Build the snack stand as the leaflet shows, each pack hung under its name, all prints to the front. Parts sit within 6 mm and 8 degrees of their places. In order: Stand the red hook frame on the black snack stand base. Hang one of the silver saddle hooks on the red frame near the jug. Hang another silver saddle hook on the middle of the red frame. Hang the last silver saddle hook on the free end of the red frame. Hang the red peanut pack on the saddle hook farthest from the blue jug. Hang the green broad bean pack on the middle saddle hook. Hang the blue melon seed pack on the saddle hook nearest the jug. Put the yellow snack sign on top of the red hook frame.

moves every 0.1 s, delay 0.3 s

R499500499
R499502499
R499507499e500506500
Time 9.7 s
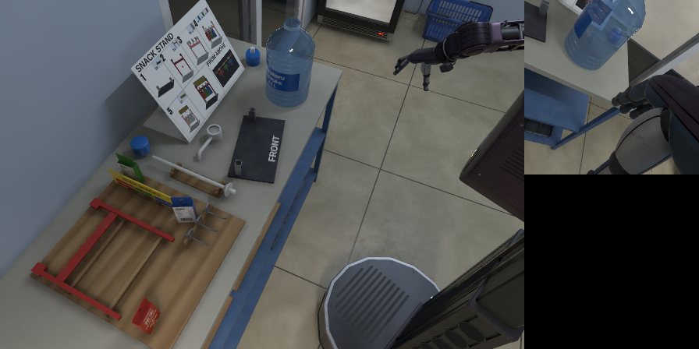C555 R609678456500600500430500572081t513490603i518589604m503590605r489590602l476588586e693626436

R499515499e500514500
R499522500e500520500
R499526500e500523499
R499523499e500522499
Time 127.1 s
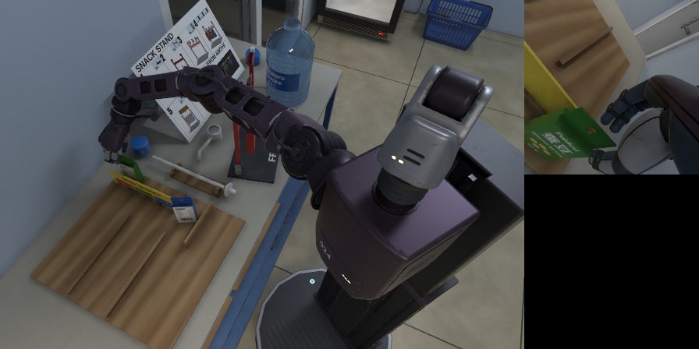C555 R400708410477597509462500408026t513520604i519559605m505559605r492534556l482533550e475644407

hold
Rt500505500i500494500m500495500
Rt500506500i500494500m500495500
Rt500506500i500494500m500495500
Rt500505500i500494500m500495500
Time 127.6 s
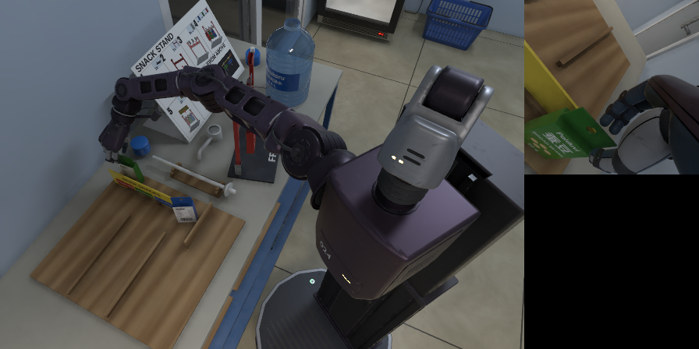C555 R400708410477597509462500408018t513523605i519554606m505554605r492534556l482533550e475644407

Rt500505500i500494500m500494500
Rt500506500i500494500m500494500
Ri500494500m500494500
Rt500506499
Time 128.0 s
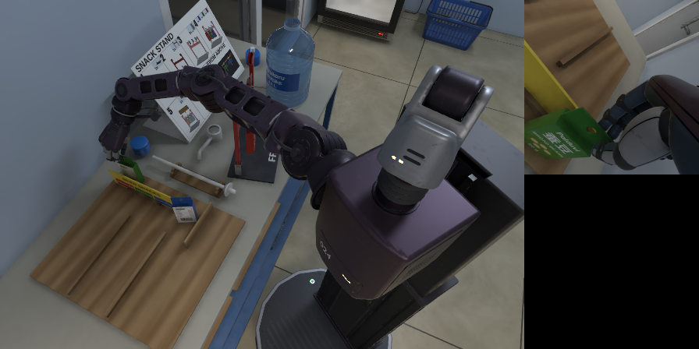C555 R400709410477597509462500408006t513530605i520547606m505548606r492534556l482533550e475644407

Rt500505498i499496498m500498498
Rt501511496i499496498m499497497r500500498l500500498
Rt502515494i499495498m499494496l501500498
Ri499497498r500500497
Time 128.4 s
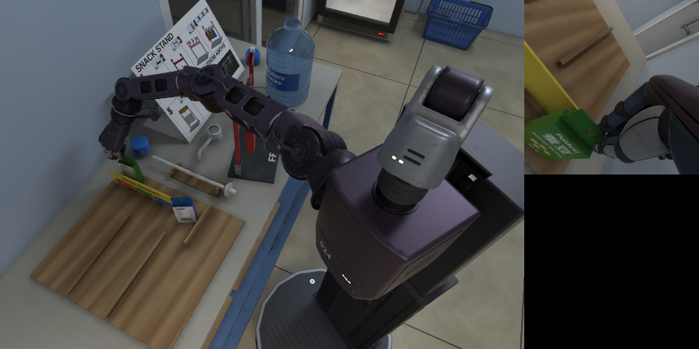C555 R400708410477597509462500408000t513532605i520542606m506544606r492534556l482533550e475644407

R501495498t502516494i499495498m500493497l501500498
R501488498r500500498
R501477499r500500498l500500498
R501465499
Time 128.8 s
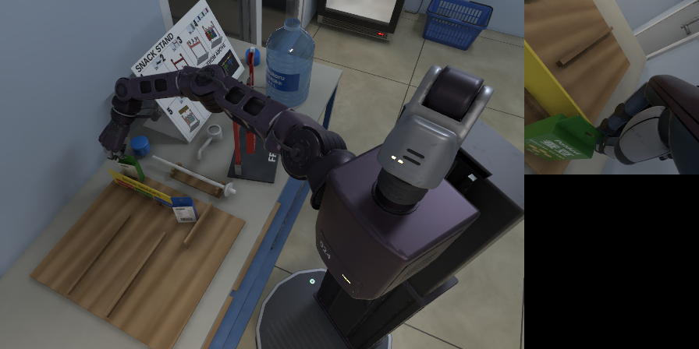C555 R400709410477597509462500407000t512533605i519541605m505544605r492534553l483533548e475643407

R501453499r500500498l500500498
R502447499
R503444498t503516494r500500498l500501498
R504445496500501500500
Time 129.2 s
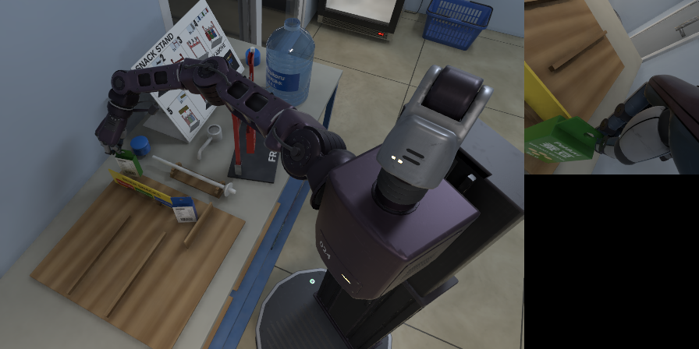C555 R400698410477597509462500408000t512532605i520541605m506544605r492534551l482533546e478636411

R508448493500504500500
R516451487499509501500m498493497r500501499l500501499
R523454481499513501500
R529457476499515501500
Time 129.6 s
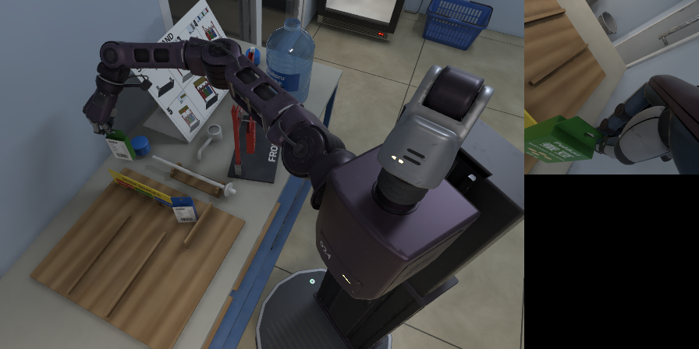C555 R401676409477597510461500408000t512532605i520541605m506544605r492533549l482534544e483628415

R531458474499516501500e541467510
R531460473498517501500r500501499l500501499e538466505
R530460474498518501500
R531460473498518501500
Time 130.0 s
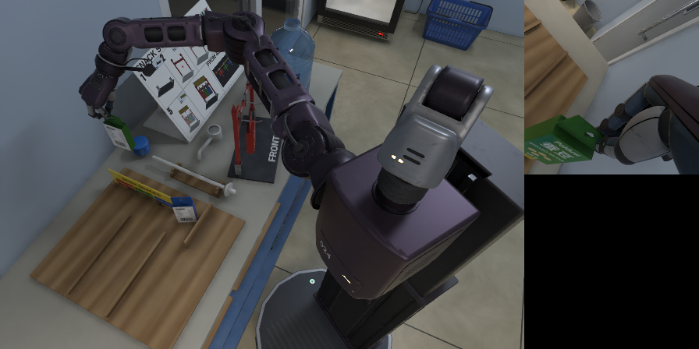C555 R412655401478597514442499418000t512532605i520541605m505543605r492534548l482535544e499613420

R531460473499517501500
R530460474499516501500
R526464476499515501500
R521471480498513501500e519483490
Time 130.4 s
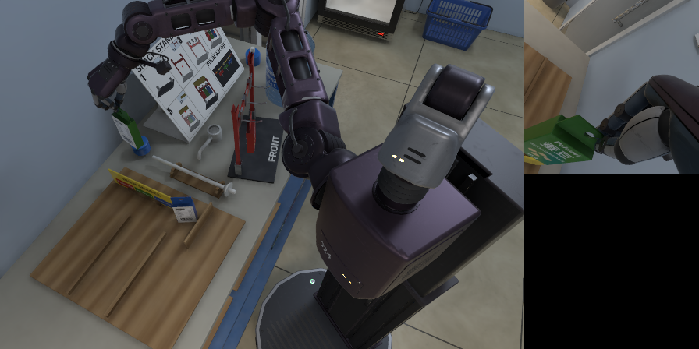C555 R425638391480596518424496436000t512532605i520541605m505543605r492535547l482536543e514597418

R514480487499509500500e510497498
R507491494499504500500
R501497498
hold
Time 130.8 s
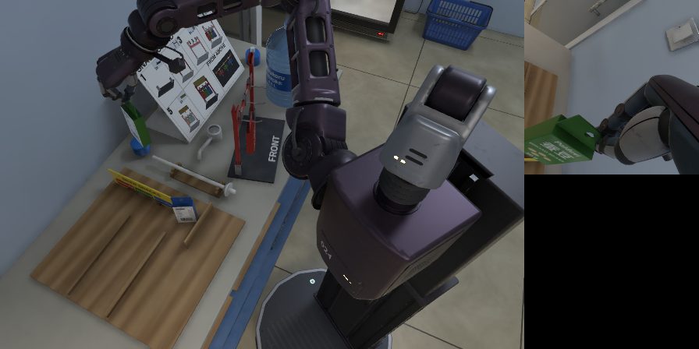C555 R434627383482596521414494450000t512532605i520541605m505543605r492535547l482536543e522588414

hold
hold
hold
hold
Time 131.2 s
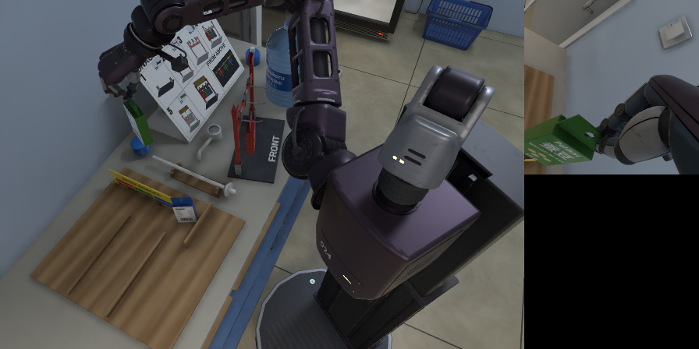C555 R435626383482596520413494451000t512532605i520541605m505543605r492535547l482536543e522588414

R499501499
hold
Rt504517493m500493496r499501499
hold
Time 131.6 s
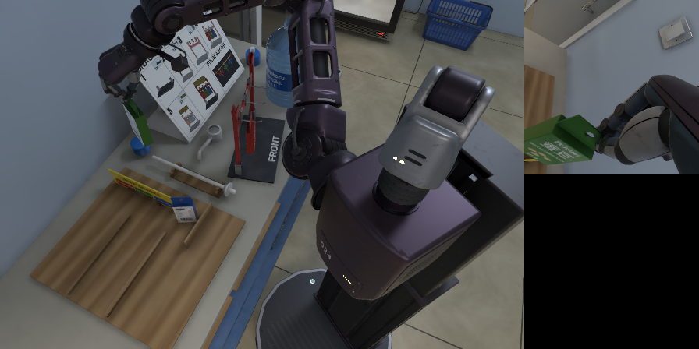C555 R435626383482596520413494451000t512532605i520541605m505543605r492535547l482536543e522588414

hold
B498500500
B491501500
B481502500
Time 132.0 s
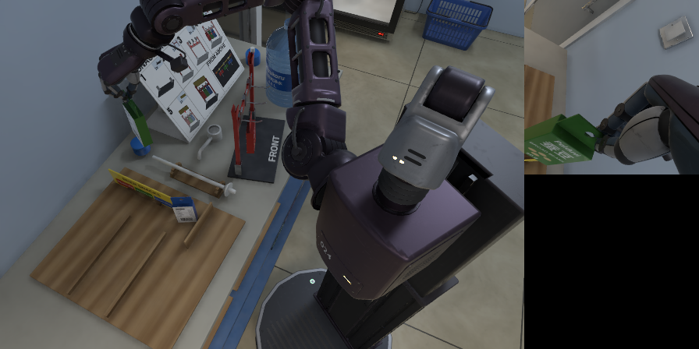C555 R434626383482596520413494451000t513532605i520541605m505543605r491536547l482536543e522588414

B470504501
B461505501
B453505501
B446506501
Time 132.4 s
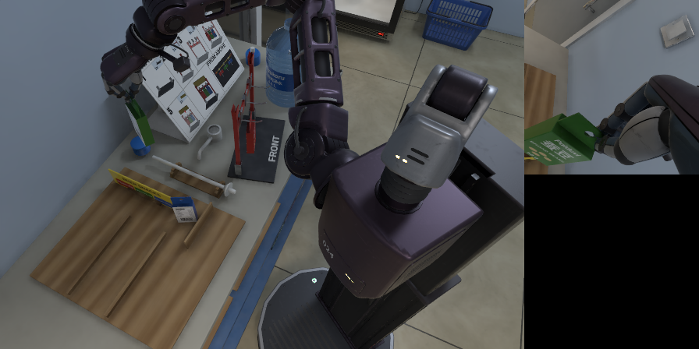C555 R438626385483596520413495451000t513533605i520541605m505543605r491536547l482536543e529588417

B441507501
B438507501
B436507501
B435508501
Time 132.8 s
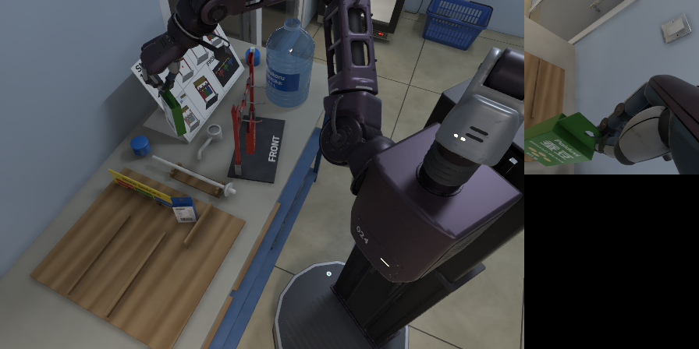C555 R461626395483596520413495451000t513533605i520541605m505543605r491536547l482536543e549588426

B437508501
B440507501
B445506501
B451505501
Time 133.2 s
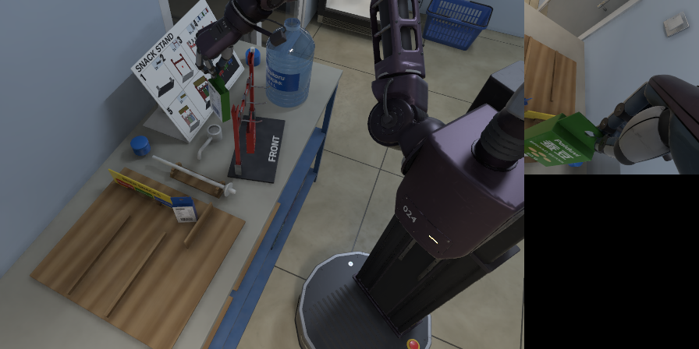C555 R486626405482596520413494451000t513533605i520541605m505543605r491536547l482536543e573588437

B460504501
B468504500
B477503500
B488502500
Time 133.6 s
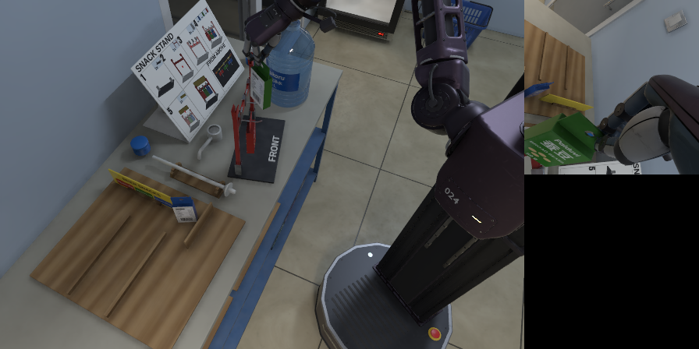C555 R504626413482596520413494450000t513533605i520542605m505543605r491536547l482536543e592588446

hold
hold
hold
hold
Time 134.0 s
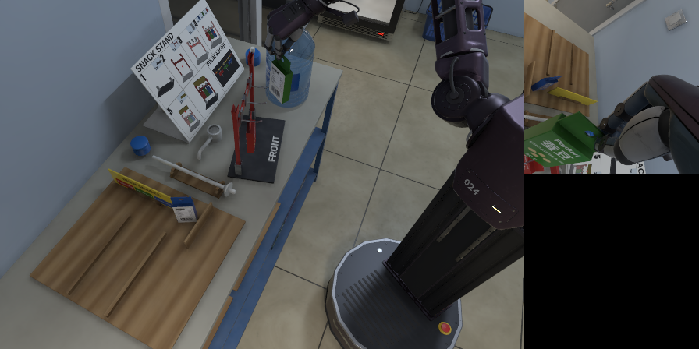C555 R511626416482596520413494450000t513533605i520542605m505543605r491536547l482536543e598588448

hold
hold
hold
hold
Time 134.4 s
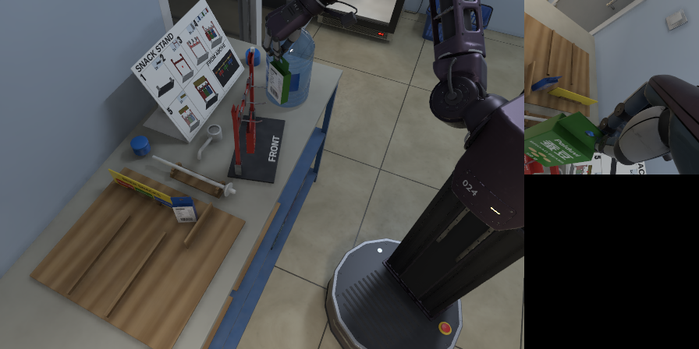C555 R510626416482596520413494450000t513533605i520542605m505543605r491536547l482536543e598588448

R505506508500504500500e505510507
R512512518500509500500e512520513
R519518528499514500500e519528516
R522522534499517500500e525527513
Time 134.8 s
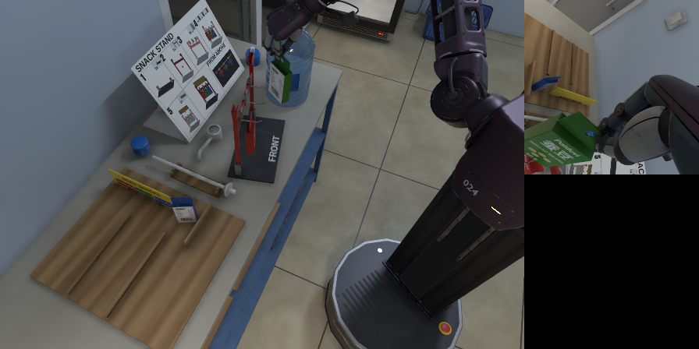C555 R511626417482596520413494451000t513533605i520542605m505543605r491536547l482536543e599589449

R522525536499518500500e526528511
R519528534499519499500e522527509
R510533527499518499500e511524508
R499538520500517499500e499515506
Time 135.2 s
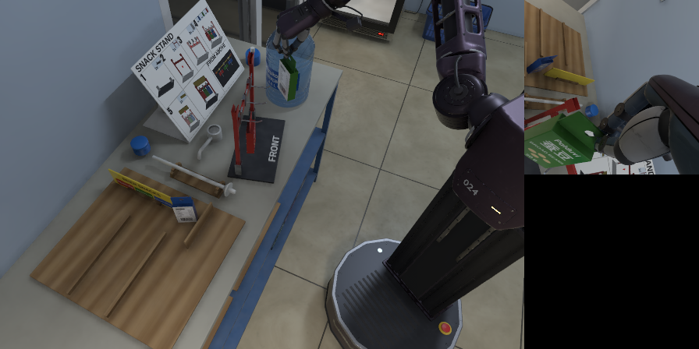C555 R518634429486597522405493469000t513533605i520542605m505543605r491536547l482536543e608601455

R488543512500515500500e485510505
R482546507500514500500e475508504
R479549505500514500500e469507504
R479548505500514500500
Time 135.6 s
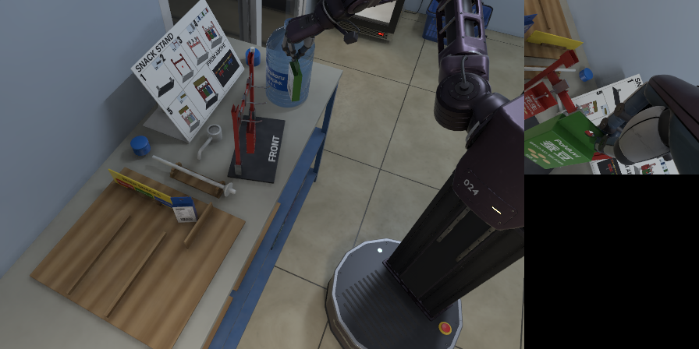C555 R520651441493597523400493496000t513533605i520542605m505543605r491536547l482536543e609608458

R480547505500513500500
R483543504500511500500
R488535503500508500500
R493525501500505500500
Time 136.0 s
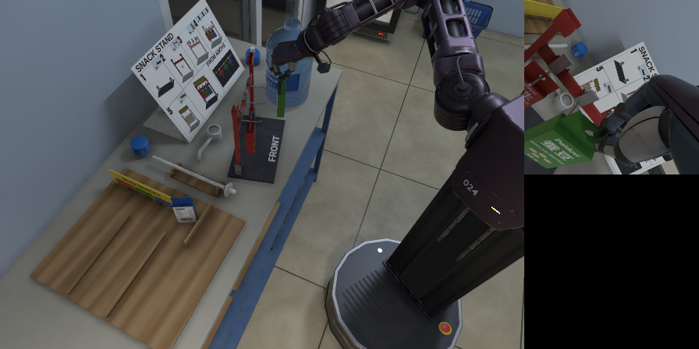C555 R513669443497597523401494514000t513533605i520542605m505543605r491536547l482536543e595613459

R497513499
hold
hold
hold
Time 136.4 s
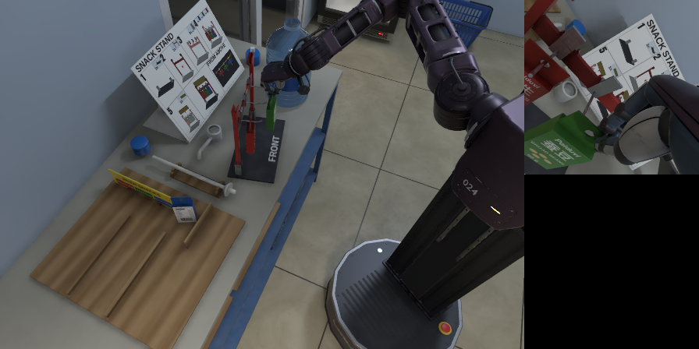C555 R508682445500597522403494524000t513533605i520542605m505543605r491536547l482536543e588617459

R499500500
R497502500500500501500
R496503500500499501500
R495503500500498501500
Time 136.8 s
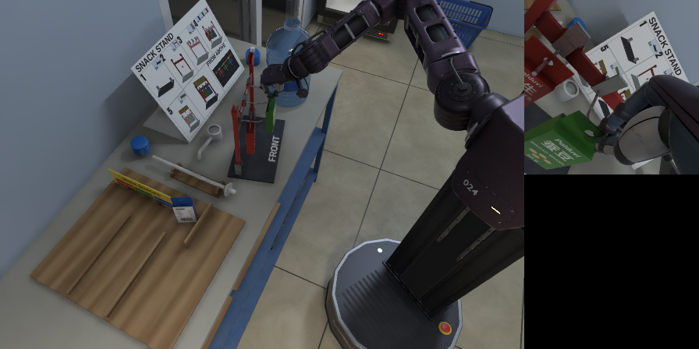C555 R508682445499597522403494524000t513533605i520542605m505543605r491536547l482536543e588617459

R495504501
R495504500500499501500
R496503500
R496502499500500502500
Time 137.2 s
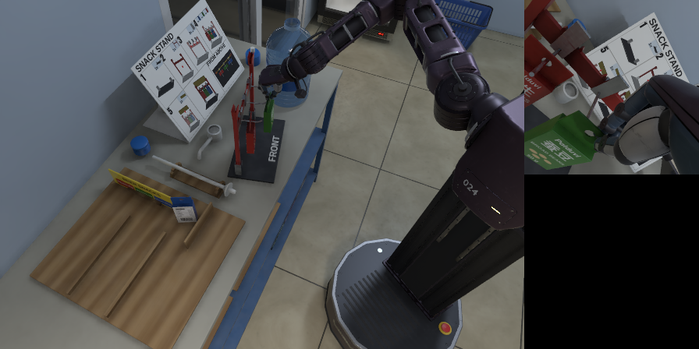C555 R506684445498597522403493522000t513533605i520542605m505543605r491536547l482536543e587618459

R496502500500500502500
R495502500500500502500
R495503500501500503500
R495503499501500503500i498493497m500494497
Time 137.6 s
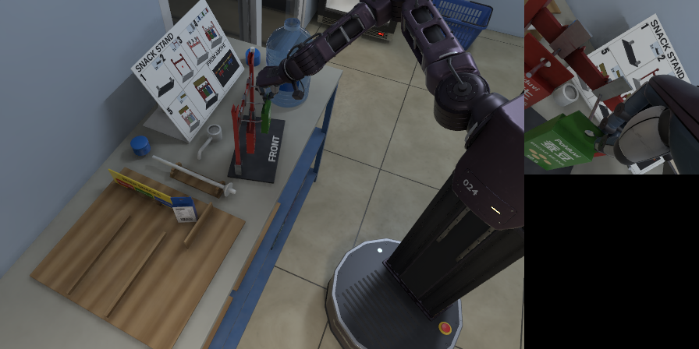C555 R505685446496597522403491522000t513533605i520542605m505543605r491536547l482536543e586619459

R495502499500500504500
R494501500501500504500
R493500500501500505500
R492500500501500506500
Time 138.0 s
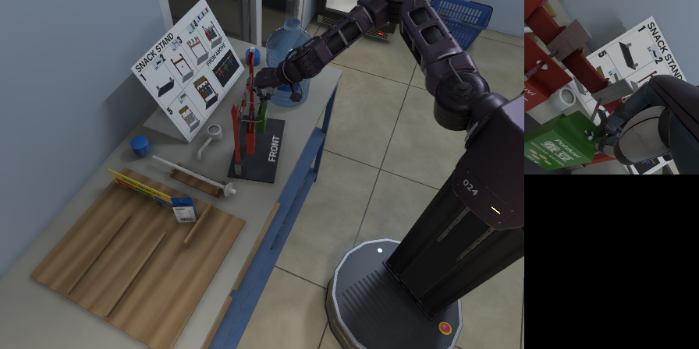C555 R502687446492597523403487522000t513533605i520541605m506543605r491536547l482536543e585620459

R493500500501500506500
R494500500501500505500
R495500500501500504500
R497501500
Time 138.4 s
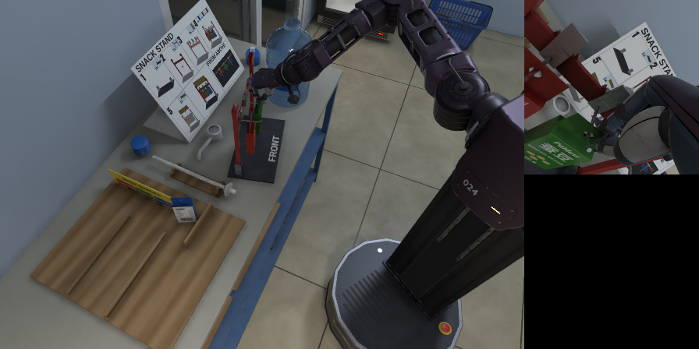C555 R499687447485596524404480521000t513532605i520541605m507543605r491536547l482536543e584622459

R498500499
Ri498495498m498495497
hold
hold
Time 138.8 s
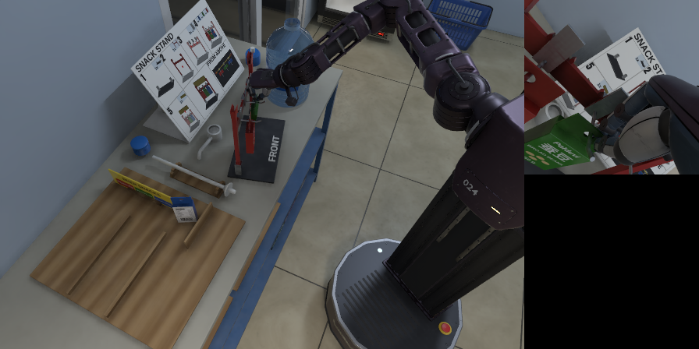C555 R497687447481595524405475521000t513532605i520541605m507543605r491536547l482536543e583622459

hold
hold
R501500499500501501500m500493496
R501500499500503502500
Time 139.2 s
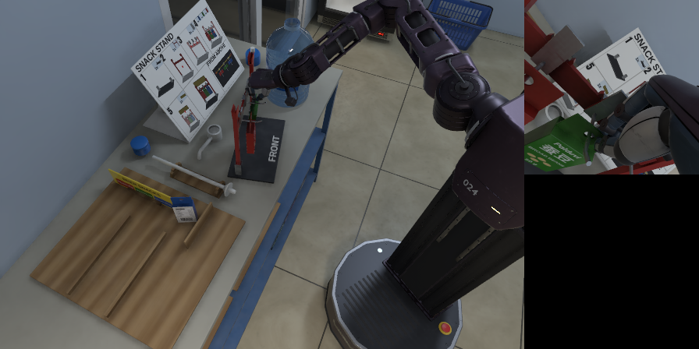C555 R497687447481595524405476521000t513532605i520541605m505544605r491536547l482536543e583622459

R501500498500505502500
R500499498500506502500t503518493m499494497
R500499498499506502500
R500500498500504502500
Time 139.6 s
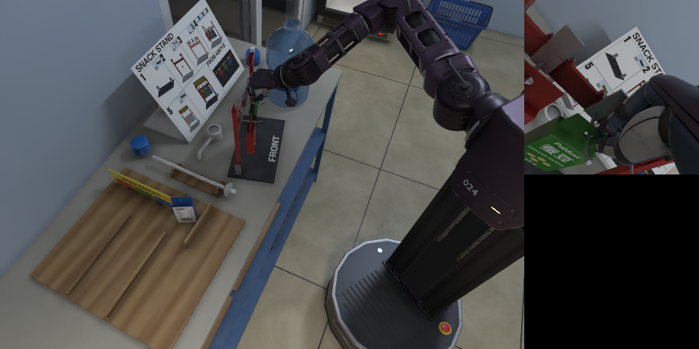C555 R497688447480595525406474524000t513532605i520541605m506543605r491536547l482536543e583623459

R501500499500502501500
R501499499500501500500
hold
hold
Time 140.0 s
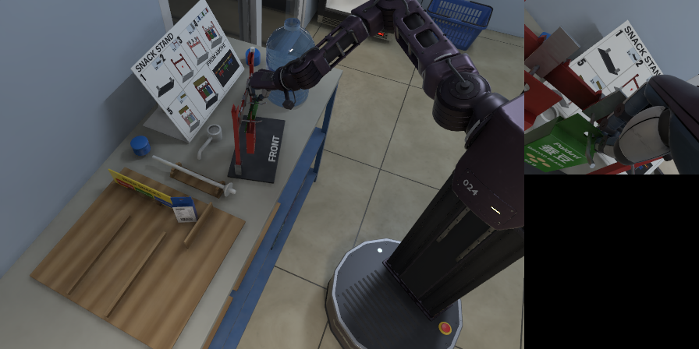C555 R497688447479594526409472530000t513533605i520541605m506543605r491536547l482536543e582624458

hold
R500500499t502509497i499498499m499497498
Rt500499500i500501500m500499500
Rt500498500i500502501m500502500
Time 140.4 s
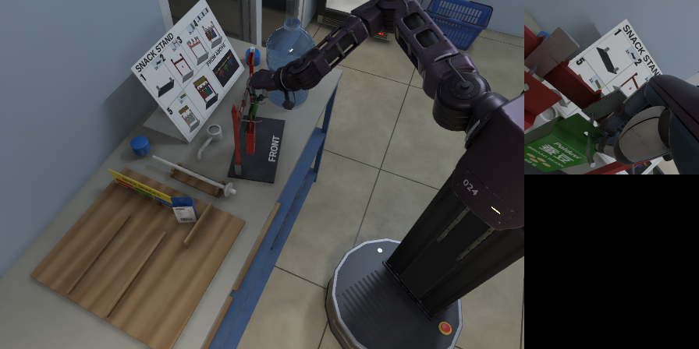C555 R497687447480594526409472531000t513533605i520541605m506543605r491536547l482536543e582624458

Rt500496500i501504501m500504500
Rt500493500i500513501m500509500r500500501l500500501
Rt500492499i500513499r500498505l501498503
Rt500497500i500511500r500499504l501497504
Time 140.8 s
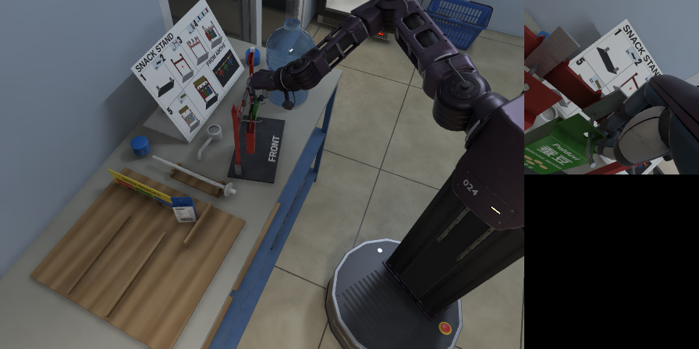C555 R497688447480594526409472531001t513530605i520542605m506545605r491536547l482536543e582624458

Rt500501500i500504499m499502500r500498504l500499503
Rm499500500r500499504l500500502
Rr500499504l500500501
Rr500501503l500500501
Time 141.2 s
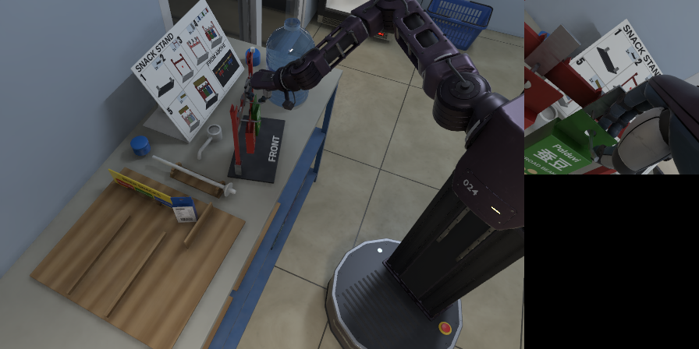C555 R497688447480594526409472531016t513524605i520554606m506553605r491534551l482533546e582624458

Rr500500502l500500501
R500497498r500500501l500500501
R500493498l500500501
R501488499l501500501
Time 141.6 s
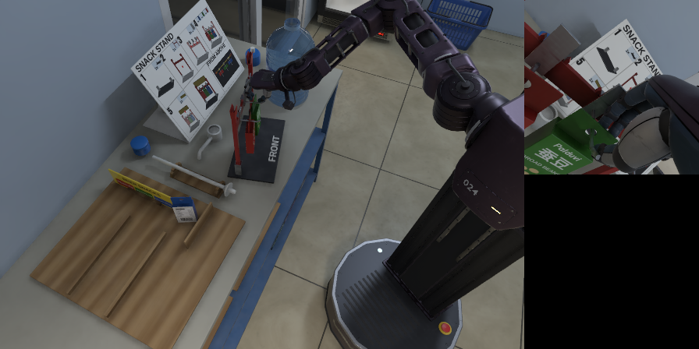C555 R497688447480594526409472531014t513526605i520553605m505553605r491534555l482533547e582624458

R502483499
R504479496500499500500l501500501
R506477491500496499500i500499500e512496502
R508476484501492498500e513494502
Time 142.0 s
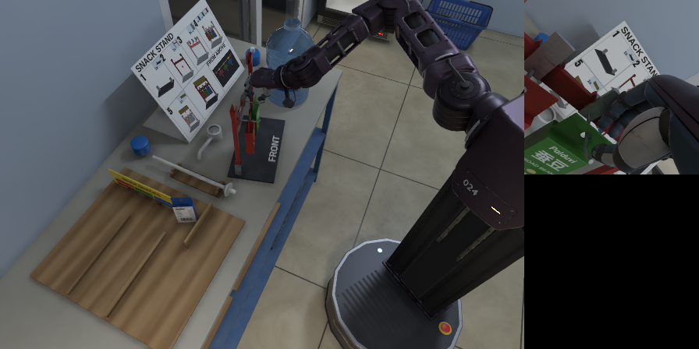C555 R498684447480594526409472531014t513526605i520553605m505553605r491534555l482533549e584623459

R509476475501486497500l500499501e512492501
R508477468501481496500e511491501
R508478464500478496500
R507478461500476496500
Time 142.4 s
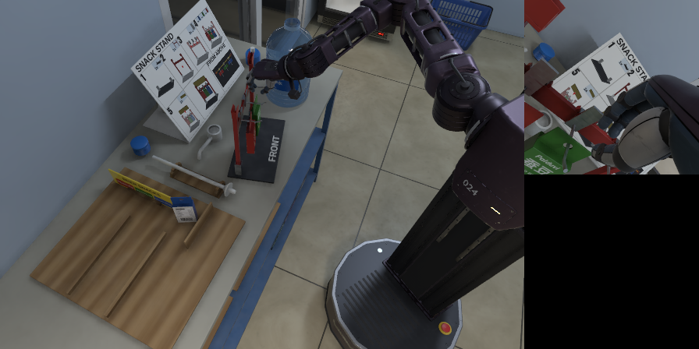C555 R500675443479595525407473523014t513526605i520552605m505553605r491533555l482533549e589620459

R507478461501476496500
R507478461501476495500
R507478460501476495500
R507478461500477495500
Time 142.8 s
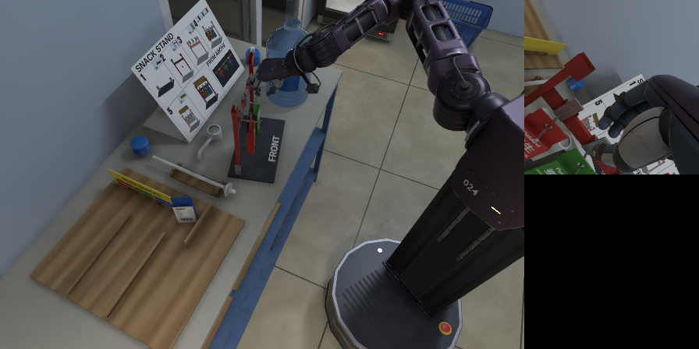C555 R504666428478596519403479493014t513526605i520552605m505553605r491533555l482533550e591616459

R507478461500477495500
R506480464500478496500
R505484471500482497500e488505499
R503489480500488498500
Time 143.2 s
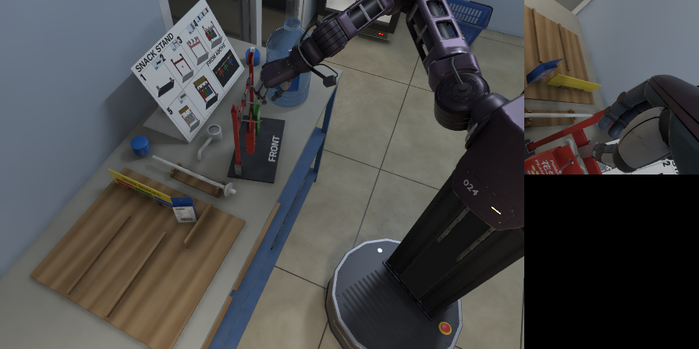C555 R507656412479597513409485461014t513526605i520552605m505553605r491533555l482533550e589612458

R501495490
R501499496
hold
hold
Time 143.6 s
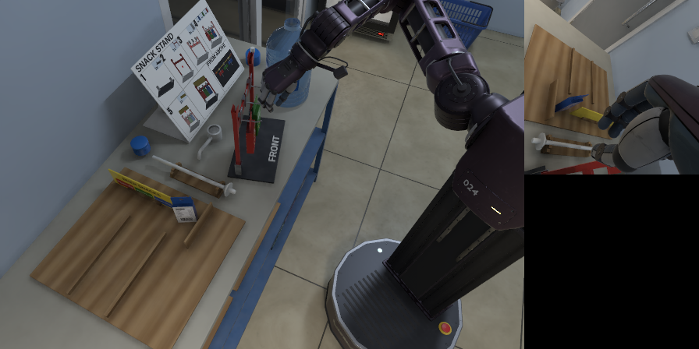C555 R509651402480598509420489441014t513526605i520552605m505553605r491533555l482533550e585613457

hold
B506499500
B517498500
B530496500
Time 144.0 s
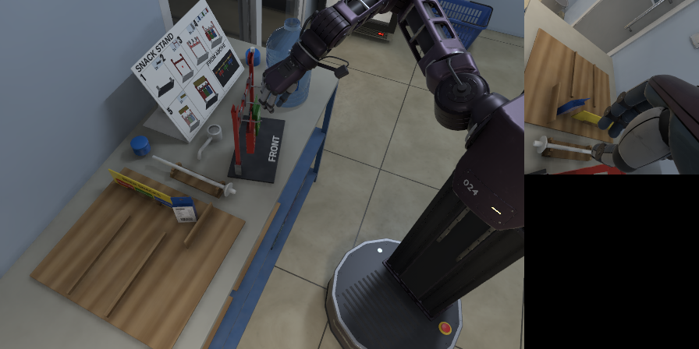C555 R509651402480598509420489441014t513526605i520552605m505553605r491533555l482533550e585613457

B541494501
B551493501
B558492501
B564492500
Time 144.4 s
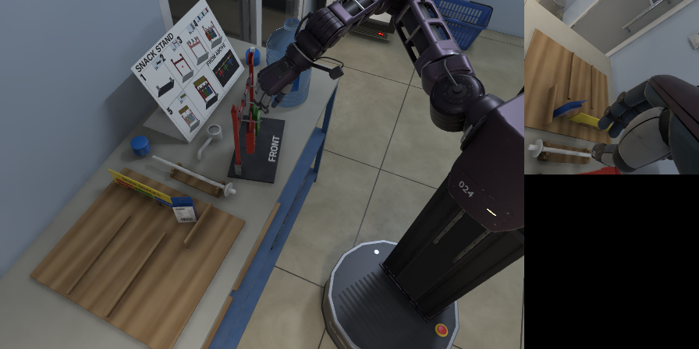C555 R502650399480598509420488441014t513526605i520552605m505553605r491533555l482533550e574613453

B566491501
B566491501
B563492501
B558493501
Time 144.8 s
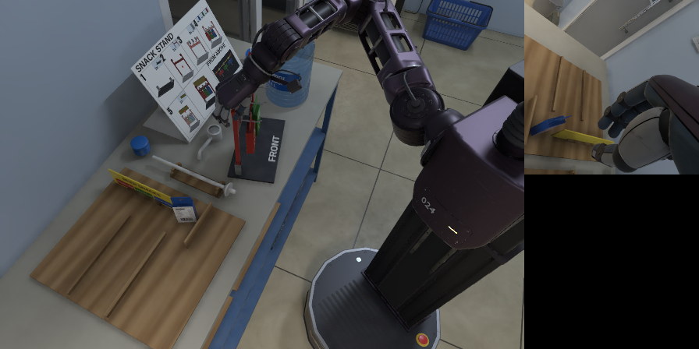C555 R475650387480598509420489441014t513526605i520552605m505553605r491533555l482533550e550613442

B551493501
B541494500
B531496500
B518498500
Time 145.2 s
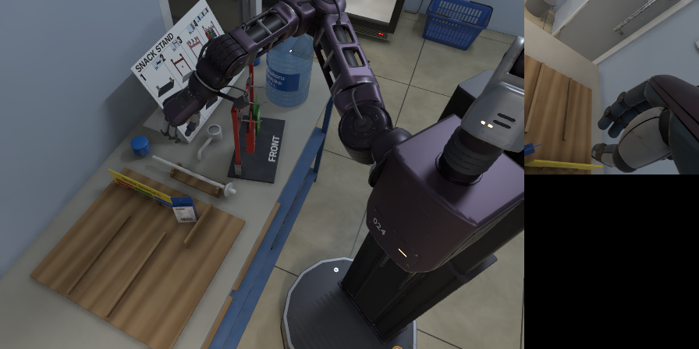C555 R451651375480598509420489441014t513526605i520552605m505553605r491533555l482533550e527613432

hold
hold
hold
hold
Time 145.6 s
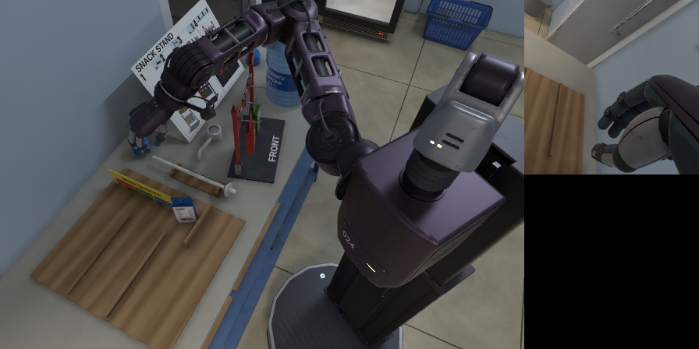C555 R443651372480598509420489441014t513526605i520552605m505553605r491533555l482533550e519613428

hold
hold
hold
hold
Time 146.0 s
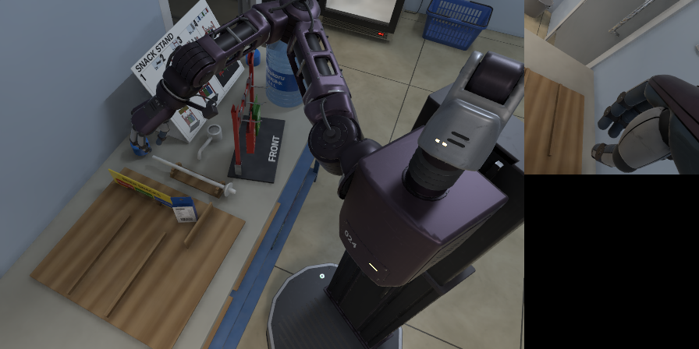C555 R444651372480598509420489441014t513526605i520552605m505553605r491533555l482533550e519613428

R500508499500495499500t500494500i500506500m500506500
R500517500501488498500
R500526501501482497500
R500531501501479496500
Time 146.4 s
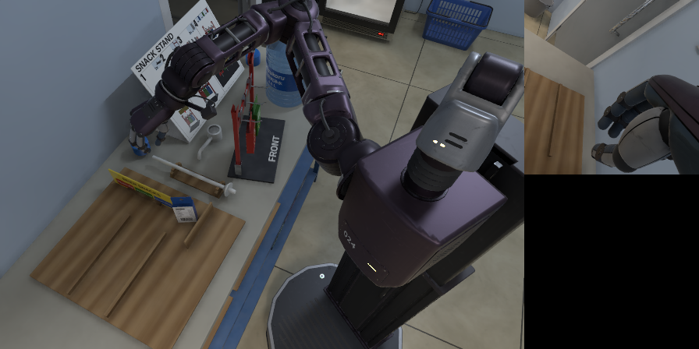C555 R444651372480598509420489441014t513526605i520552605m505553605r491533555l482533550e519613428

R500534501501477495500
R500534500501476496500
R500534500501476496500
R500535500501476496500
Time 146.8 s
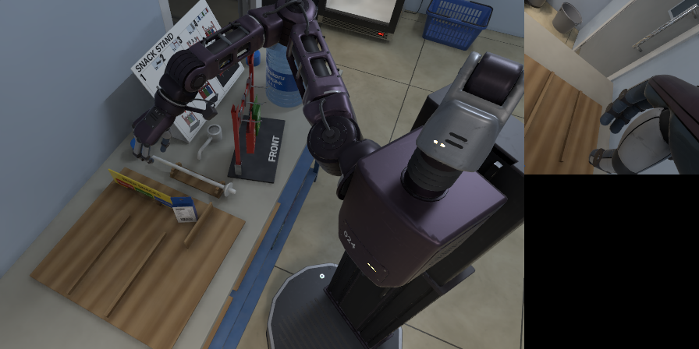C555 R444664373484599504441494419025t512520605i520558605m505559605r491533555l482533550e517616429

R500535501501476496500
R500535501501476496500
R500534501502478496500
R501533500502480496500
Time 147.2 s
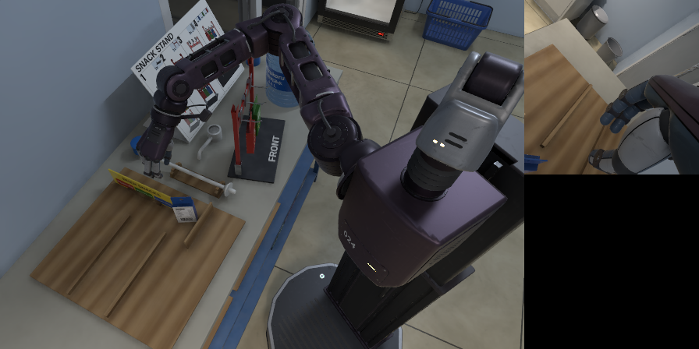C555 R444677374488599501467497405026t512520605i520558605m505559605r491533555l482533550e510623427

R501532500501485497500
R500529500501491499500
R500524499501496500500
R501518499
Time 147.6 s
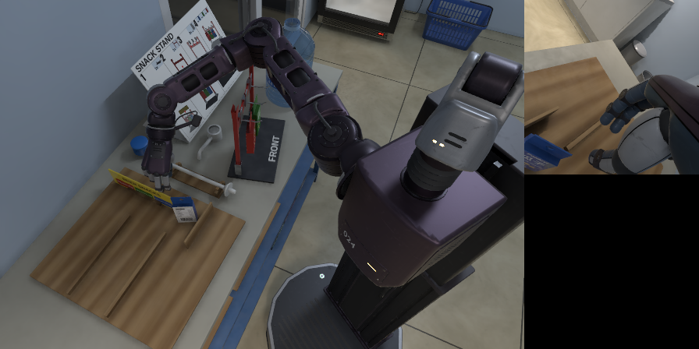C555 R444691374494600500497500400026t512520605i520558605m505559605r491533555l482533550e501628424

R501510499
hold
hold
hold
